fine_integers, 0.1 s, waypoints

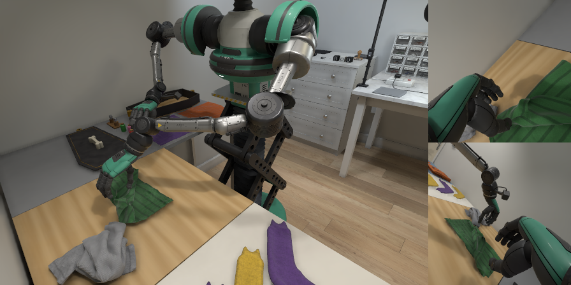R 376 -191 903, 48 32 -82, 67 47 57, 34, tips 15 22 125, 21 71 125, 4 71 125, -12 72 122, -27 73 110. L 583 -27 844, 9 -3 -100, -96 26 -9, 44, tips 15 -17 125, 21 -76 125, 4 -76 126, -13 -77 122, -28 -79 109. Base. Camera 772 616 1330, -59 -63 -50, -71 70 -5
37635,-19139,90267,12790,24329,7628,3382,1491,2236,12452,2116,7126,12518,416,7110,12518,-1209,7177,12153,-2714,7324,10965,58327,-2678,84379,-18781,24500,-1180,4394,1529,-1722,12470,2067,-7601,12544,394,-7631,12558,-1250,-7658,12183,-2796,-7862,10949,0,0,0

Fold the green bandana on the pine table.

37613,-19121,90285,12786,24274,7775,3377,1503,2215,12454,2112,7083,12514,419,7116,12514,-1206,7183,12150,-2794,7272,10964,58327,-2678,84179,-18714,24552,-1098,4097,1536,-2109,12470,2066,-7305,12543,395,-7335,12556,-1249,-7362,12181,-2793,-7622,10948,15,46,4
